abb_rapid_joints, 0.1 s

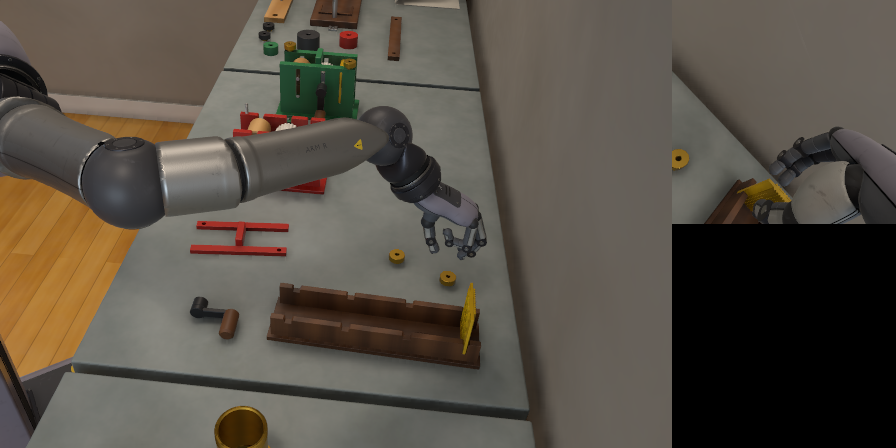R joints 139 75 35 82 -107 -57 51, 527 -506 938, 3 -2 -100, 77 -64 4, 24, tips 13 21 104, 20 58 105, 5 57 105, -9 34 56. Torso joints 704. Base. Camera 33 -970 1515, 43 64 -64, 85 -53 4
MoveAbsJ [139.2,74.8,35.4,81.9,-106.9,-57.1,50.6], vmax, fine, tool0;
g_MoveTo 23.6;
Set_thumb [12.6,21.3,104.5];
Set_index [19.6,57.7,105.3];
Set_middle [5.1,57.3,104.9];
Set_ring [-8.6,33.8,55.7];
Set_torso [704.3];
Set_base [0.0,0.0,0.0];

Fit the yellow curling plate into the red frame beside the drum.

MoveAbsJ [134.9,73.0,36.0,69.1,-97.4,-52.9,38.3], vmax, fine, tool0;
g_MoveTo 23.9;
Set_thumb [12.3,21.4,104.9];
Set_index [20.2,57.9,104.7];
Set_middle [5.1,57.5,105.0];
Set_ring [-8.6,33.8,55.8];
Set_base [-0.3,0.0,0.0];
